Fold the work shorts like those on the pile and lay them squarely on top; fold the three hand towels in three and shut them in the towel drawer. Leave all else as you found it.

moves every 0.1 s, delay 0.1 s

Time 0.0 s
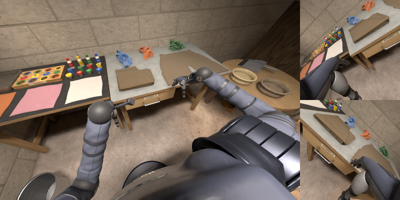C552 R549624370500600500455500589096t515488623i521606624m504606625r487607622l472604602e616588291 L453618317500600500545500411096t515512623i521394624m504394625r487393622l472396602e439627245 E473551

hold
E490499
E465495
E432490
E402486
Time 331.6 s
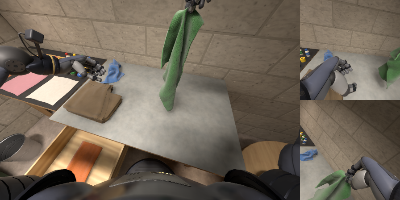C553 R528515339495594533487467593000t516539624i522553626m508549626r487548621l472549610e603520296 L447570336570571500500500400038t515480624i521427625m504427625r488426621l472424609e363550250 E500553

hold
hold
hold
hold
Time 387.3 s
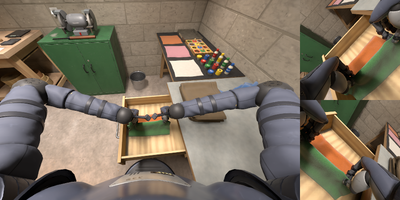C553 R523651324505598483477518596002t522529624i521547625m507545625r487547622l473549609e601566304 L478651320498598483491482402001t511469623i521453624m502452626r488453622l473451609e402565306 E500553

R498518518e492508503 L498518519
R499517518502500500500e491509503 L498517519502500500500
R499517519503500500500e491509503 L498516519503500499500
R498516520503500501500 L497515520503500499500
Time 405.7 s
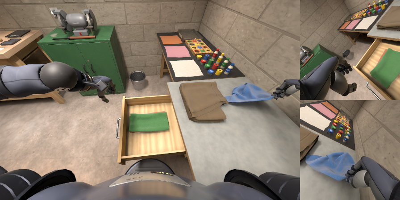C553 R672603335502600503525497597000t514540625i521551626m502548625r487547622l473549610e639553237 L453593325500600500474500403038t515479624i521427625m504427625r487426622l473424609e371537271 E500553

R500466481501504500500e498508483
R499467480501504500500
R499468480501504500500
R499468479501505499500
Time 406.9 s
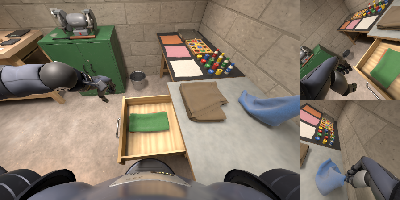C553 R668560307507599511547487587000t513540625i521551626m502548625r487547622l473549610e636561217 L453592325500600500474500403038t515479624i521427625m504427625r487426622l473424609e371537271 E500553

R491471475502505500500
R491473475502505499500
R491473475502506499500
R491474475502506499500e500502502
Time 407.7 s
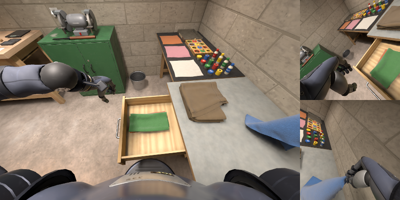C553 R661539286513598515561480577000t513540625i521551626m502548625r487547622l473549610e636563216 L453593325500600500474500403038t515479624i521427625m504427625r487426622l473424609e371537271 E500553

R485478473502507498500e498488488
R483479472501507499500e498487488
R482479472501507499500e498486489
R482480472501507498500e496485483
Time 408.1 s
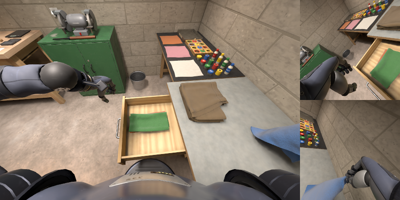C553 R653529273518597517569476569000t513541625i521551626m502548625r487547622l473549610e635558211 L453593325500600500474500403038t515479624i521427625m504427625r487426622l473424609e371537271 E500553

R481481472502507498500e492481475
R480481470502507498500e488480470 Le500500500
R479482470502507498500e485480468
R479484472502507499500e481478466
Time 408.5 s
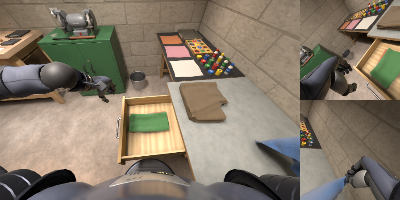C553 R645521260523596517575471560000t514541625i521551626m502548625r487547622l473549610e630549199 L453593325500600500474500403038t515479624i521427625m504427625r487426622l473424609e371537272 E500553

R481486475501506499500e479480466
R484489479501505499500e478483469
R488492485501504499500e480487474
R494496492e488493485
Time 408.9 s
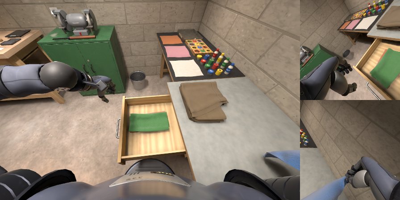C553 R639516252526595517578469554000t514541625i521551626m502548625r487547622l473549610e623543188 L453592325500600500474500403038t515479624i521427625m504427625r487426622l473424609e371537271 E500553

hold
hold
hold
hold
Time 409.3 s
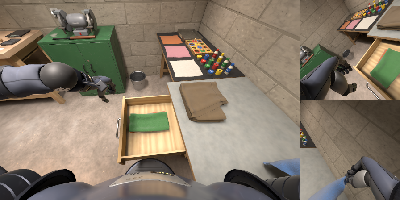C553 R638516251526595516579469553000t514541625i521551626m502548625r487547622l473549610e620542184 L453593325500600500474500403038t515479624i521427625m504427625r487426622l473424609e370537271 E500553

hold
R499499499
R500499499
hold
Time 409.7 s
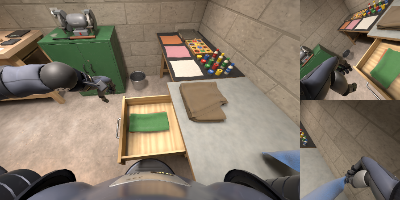C553 R638515251526595516579469553000t514541625i521551626m502548625r487547622l473549610e620542185 L453593325500600500474500403038t515479624i521427625m504427625r487426622l473424609e371537271 E500553

hold
hold
hold
hold
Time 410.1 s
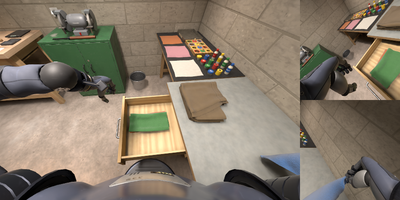C553 R638515251526595516579469553000t514541625i521551626m502548625r487547622l473549610e620541184 L453593325500600500474500403038t515479624i521427625m504427625r487426622l473424609e371537271 E500553

hold
hold
R499500501
R499500502 B500500499
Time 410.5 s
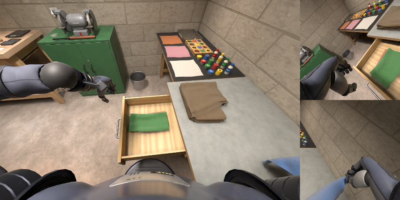C553 R638515251526595516579469553000t514541625i521551626m502548625r487547622l473549610e620541184 L453593325500600500474500403038t515479624i521427625m504427625r487426622l473424609e371537271 E500553

L501500500 B500500497
L502500501500501500500 B500500496
R500499501 L502500501 B500500495
R499499503500499500500 L502500501 B500500494
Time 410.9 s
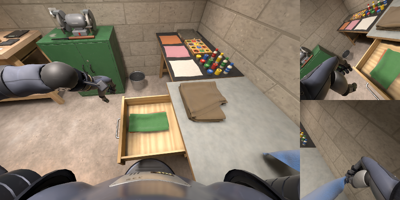C553 R637515251526595516579469553000t514541625i521551626m502548625r487547622l473549610e620541185 L453593326500600500473500404038t515479624i521427625m504427625r487426622l473424609e371537272 E500553

R499500504 B500500493
R499500505500499500500 L501500501 B500500493
R499500506500499500500 B500500493
R498500507501498500500 L501500500 B500500492
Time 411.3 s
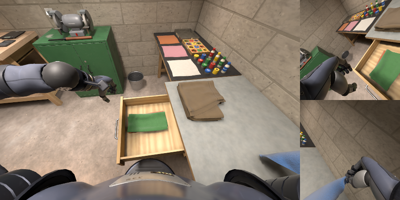C553 R637515253526595517578469555000t514541625i521551626m502548625r487547622l473549610e621541186 L454593326500600500473500404038t515479624i521427625m504427625r487426622l473424609e371537273 E500553

R498500507 L502500500501501500500 B500500491
R498499507500499500500 L502500501 B500500490
R497499508500498500500 L502499501 B500500489
R497500509500498500500 B500500488
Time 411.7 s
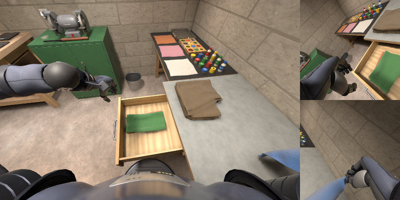C553 R636515256526595518577469556000t514541625i521551626m502548625r487547622l473549610e622540188 L454593326500600501472501404038t515479624i521427625m504427625r487426622l473424609e371537273 E500553

R497500510500498500500 L501500500 B500500488
R497500511500498500500 L501500500 B500500487
R496500511500497500500 L501500501499501500500 B500500486
R496500511500497500500 L501500501 B500500485
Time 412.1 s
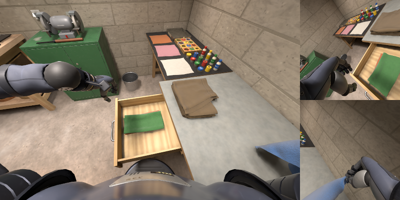C553 R635515261525595518575469559000t514541625i521551626m502548625r487547622l473549610e624539190 L455593326500600501472501404038t515479624i521427625m504427625r487426622l473424609e372537273 E500553

R496499513500497500500 L501500501 B500500485
R496499514500497500500 L501500500 B500500485
R495500514501497500500 L501500500 B500500484
R494500514501497500500 L501500500 B500500483
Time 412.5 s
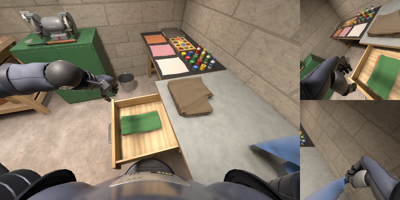C553 R633515267524595520572469562000t514541625i521551626m502548625r487547622l473549610e626537193 L455593327500600500471500404038t515479624i521427625m504427625r487426622l473424609e372537274 E500553

R494500514500497500500 L502500501 B500500482
R494500514500497500500 L502500501501501500500 B500500481
R494500515500497500500 B500500481
R493499517500496500500 B500500481
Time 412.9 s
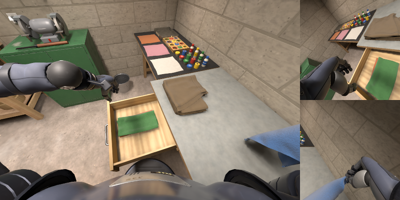C553 R630515273523595521569469565000t514541625i521551626m502548625r487547622l473549610e627535197 L456593327500600501471501404038t515479624i521427625m504427625r487426622l473424609e372536274 E500553

R492499517500496501500 L500500500 B500500480
R492500517500496501500 L501500500 B500500479
R492500517501496500500 B500500479
R491500518501496500500 L501500500 B500500479
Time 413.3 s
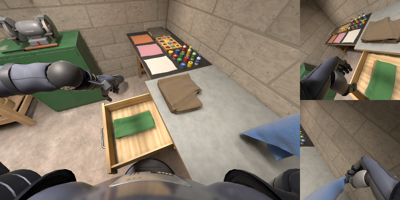C553 R627515280521595522565469569000t514541625i521551626m502548625r487547622l473549610e629532201 L456593327500600501471501404038t515479624i521427625m504427625r487426622l473424609e372537274 E500553

R491500518500496500500 L501500500 B500500478
R490499518500496500500 B500500478
R490499518500496500500 L501500501 B500500477
R489500519500495500500 L501500501500501500500 B500500477
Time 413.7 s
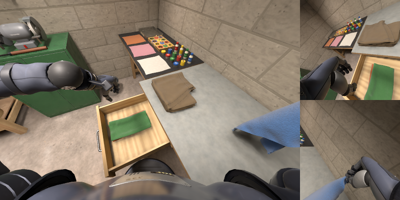C553 R623515288520595523561469573000t514541625i521551626m502548625r487547622l473549610e630529206 L457593327500600501471501404038t515479624i521427625m504427625r487426622l473424609e373536274 E500553

R489500519501495500500 B500500476
R488500519501495500500 B500500476
R487500518500496500500 B500500476
R487500519500496500500 L500499500 B500500476
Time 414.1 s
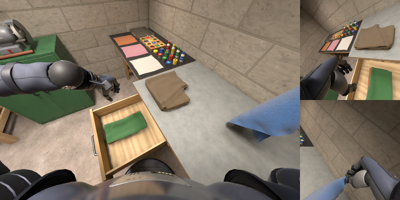C553 R618515296519595525555469577000t514541625i521551626m502548625r487547622l473549610e630525211 L457593327500600501470501405038t515479624i521427625m504427625r487426622l473424609e373536275 E500553

R486499519501495500500 B500500475
R486500519501495501500 L501500500 B500500475
R486500519500495501500 B500500475
R485500519500495500500 B500500475
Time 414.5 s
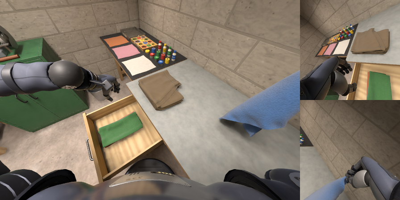C553 R612515304517595526550469581000t514541625i521551626m502548625r487547622l473549610e629520214 L457593327500600501470501405038t515479624i521427625m504427625r487426622l473424609e373536275 E500553

R484499518501495500500 L500500500 B500500474
R484499518501495500500 B500500474
R484500518500495500500 B500500474
R483500518500494501500 B500500474
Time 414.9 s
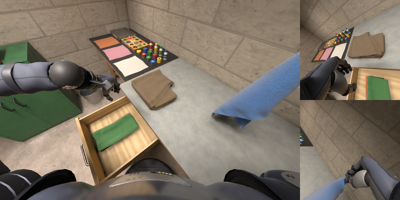C553 R604515314515595527543469585000t514541625i521551626m502548625r487547622l473549610e627512218 L457593327500600501470501405038t515479624i521427625m504427625r487426622l473424609e373536276 E500553

R483500518500494501500 B500500474
R483500518501495500500 B500500474
R482500518501495500500 B500500475
R481499517500495500500 B500500475
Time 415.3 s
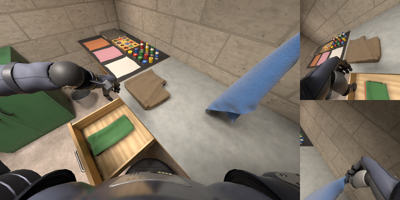C553 R598515321513595528537469587000t514541625i521551626m502548625r487547622l473549610e625508223 L457593327500600501470501405038t515479624i521427625m504427625r487426622l473424609e373536275 E500553

R481499516500495500500 B500500474
R481499516501495500500 B500500474
R481500516501495501500 L501500500 B500500474
R481500515500494501500 B500500475
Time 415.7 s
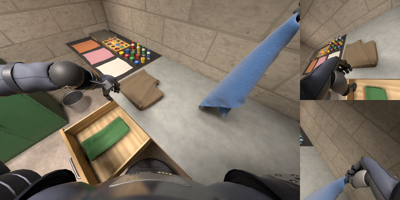C553 R589515329511595529530469590000t514541625i521551626m502548625r487547622l473549610e620500228 L457593327500600501470501405038t515479624i521427625m504427625r487426622l473424609e374536276 E500553

R480500515500494500500 L500500500 B500500475
R480500515500495500500 B500500475
R479500514500495501500 B500500475
R480500513501495501500 B500500475
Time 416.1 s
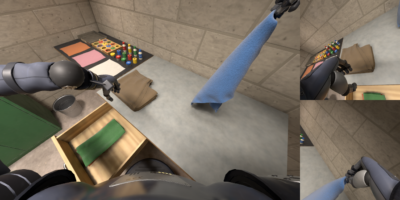C553 R581515334508595529523470592000t514541625i521551626m502548625r487547622l473549610e617496233 L457593327500600501470501405038t515479624i521427625m504427625r487426622l473424609e373536275 E500553

R480499513501495500500 B500500475
R480500512500495500500 L499499499 B500500476
R480500512500495500500 B500500477
R479499512501495500500 B500500477
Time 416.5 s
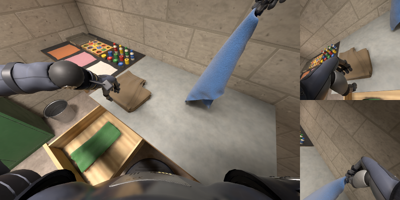C553 R572515340506595530516469594000t514541625i521551626m502548625r487547622l473549610e613492238 L457592327500600501470501405038t515479624i521427625m504427625r487426622l473424609e373536275 E500553

R479499511501495500500 L499500500 B500500477
R480500510500496501500 B500500477
R481500510500496501500 B500500477
R481500509500495500500 B500500478
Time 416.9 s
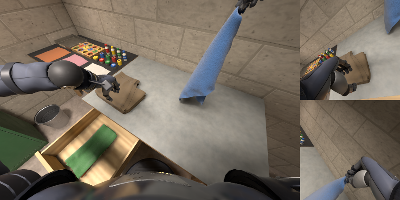C553 R563515345504595531510469595000t514541625i521551626m502548625r487547622l473549610e609489243 L457592327500600501470501405038t515479624i521427625m504427625r487426622l473424609e373536275 E500553

R480500509500495500500 L499500499 B500500479
R480499509500496500500 B500500480
R480500508500496500500 L498500499500499500500 B500500480
R481500507501496500500 L499500500 B500500480
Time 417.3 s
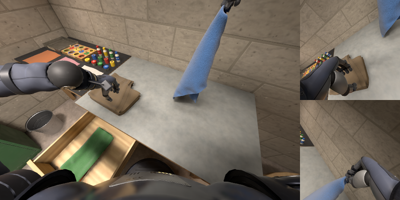C553 R555515349502595531503469595000t514541625i521551626m502548625r487547622l473549610e605486248 L457593327500600501470501405038t515479624i521427625m504427625r487426622l473424609e372536274 E500553

R483500507501496501500e495499512 B500500480
R483499506500496501500e496500513 L500500500 B500500481
R483500506500496500500e495500514 L499500499 B500500482
R482500506500496500500e495502515 B500500483
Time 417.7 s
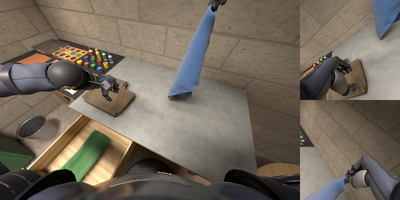C553 R547515352500595531498469595000t514541625i521551626m502548625r487547622l473549610e602485253 L456593327500600501471501404038t515479624i521427625m504427625r487426622l473424609e372537274 E500553

R481500505500496500500e497504516 L498500499 B500500483
R483500505500496500500e499505516 B500500484
R485499505500497500500e499505516 B500500484
R486500504500497501500e499506516 L499500500500499500500 B500500485
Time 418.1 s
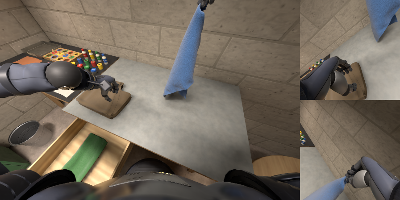C553 R539515354498595531492469595000t514541625i521551626m502548625r487547622l473549610e600487261 L456592327500600501471501404038t515479624i521427625m504427625r487426622l473424609e372537275 E500553

R485500503500497501500e500506516 B500500486
R486500503500497500500e499506516 L498499499 B500500487
R486499503501497500500e499507516 B500500487
R487500503501497500500e499508515 L499500499 B500500488
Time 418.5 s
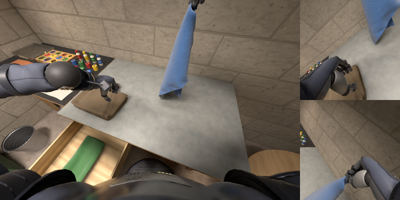C553 R533515356497595531488469594000t514541625i521551626m502548625r487547622l473549610e600489267 L455592327500600501471501404038t515479624i521427625m504427625r487426622l473424609e372537273 E500553

R488500503500497500500e499507515 L499500499 B500500489
R489500502e498507515 B500500490
R489499502500498500500e499508515 L498500499500499500500 B500500490
R490500502500498500500e499509515 B500500491
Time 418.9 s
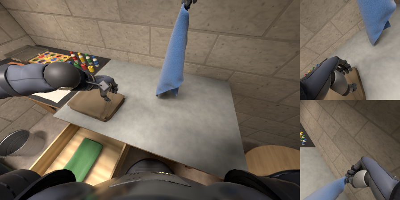C553 R528515357496595531485469594000t514541625i521551626m502548625r487547622l473549610e599492273 L455593326500600501471501404038t515479624i521427625m504427625r487426622l473424609e372537273 E500553

R491500502500498500500e499509514 B500500492
R492500501500498501500e499510514 L499500500 B500500493
R492500501500498501500e499510514 L498500499 B500500493
R493500501500498500500e499510514 B500500494
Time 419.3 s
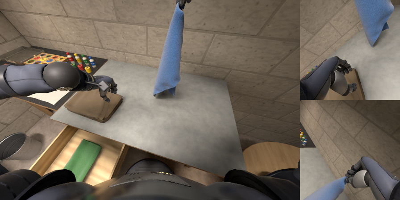C553 R524515358494595530482469593000t513541625i521551626m502548625r487547622l473549610e599496279 L454593326500600501472501404038t515479624i521427625m504427625r487426622l473424609e371537273 E500553

R493500501e498510513 L499500499500499500500 B500500495
R494500501500499500500e498511513 L499500499 B500500496
R495499500e499511513 L498500499 B500500497
R496499500500499500500e499510512 B500500498
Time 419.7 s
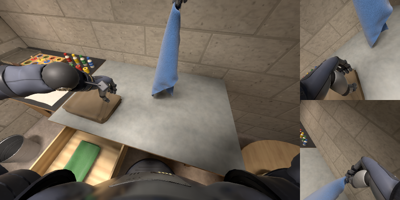C553 R521515358494595530480469593000t513541625i521551626m502548625r487547622l473549610e598500285 L454592326500600501473501404038t515479624i521427625m504427625r487426622l473424609e371537272 E500553

R497500500e499510511 L499500499
R498500500e499509508 L499500499
R498500500 L498499499
L498499499500499500500
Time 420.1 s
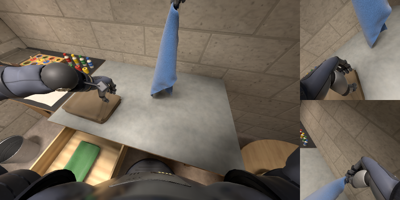C553 R520515358494595530479469593000t513541625i521551626m502548625r487547622l473549610e598504289 L453593326500600501473501404038t515479624i521427625m504427625r487426622l473424609e371538272 E500553

R499500500
hold
R500500500
hold
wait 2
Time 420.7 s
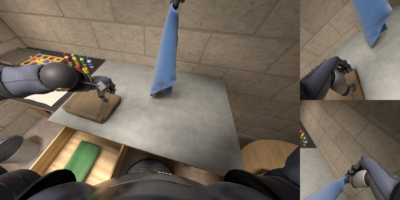C553 R520515358494595530479469593000t513541625i521551626m502548625r487547622l473549610e598504289 L453592325500600501474501403038t515479624i521427625m504427625r487426622l473424609e371538271 E500553

hold
R502499498500497500500 L499498501500499498500
R504499495500494500500 L499496503499499496500
R505499493500492500500 L498493505499498494500
R506498491500489501500e514505492 L497491507498497493500
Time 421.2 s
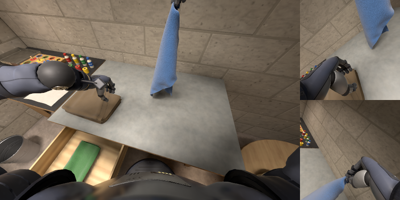C553 R521515357492595530472469591000t513541625i521551626m502548625r487547622l473549610e601506288 L452591327505600500476501403038t515479624i521427625m504427625r487426622l473424609e370539269 E500553

R507498490500487501500e516504489 L496491508498497492500
R508498490500486500500 L496490508498497490500
R507498490500486500500 L496490508498497490500
R507498490500486500500e514508493 L496490508498497490500
